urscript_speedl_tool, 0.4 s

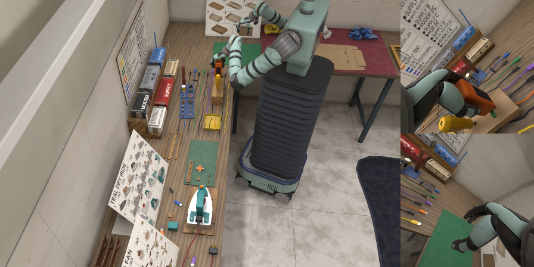R 261 1216 1989, 0 100 0, -89 0 45, 52, tips 12 7 105, 20 71 106, 5 71 105. L 90 1295 1736, 1 100 0, 100 -1 -5, 36, tips 11 -11 104, 20 -59 105, 5 -60 105. Base. Camera 1487, -1 74 67, 100 1 0

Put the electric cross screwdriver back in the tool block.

speedl(in_tool([0.000, -0.002, -0.001, 0.00, 0.00, 0.00]), a=5) # right
rq_move(92) # right
set_thumb([0.000, 0.000, 0.000]) # right
set_index([0.000, 0.000, 0.000]) # right
set_middle([0.000, 0.000, 0.000]) # right
speedl(in_tool([0.001, 0.003, 0.020, 0.00, 0.00, 0.00]), a=5) # left
rq_move(188) # left
set_thumb([-0.003, 0.000, 0.000]) # left
set_index([0.000, 0.000, 0.000]) # left
set_middle([0.000, 0.000, 0.000]) # left
set_base([0.000, 0.000, 0.000])
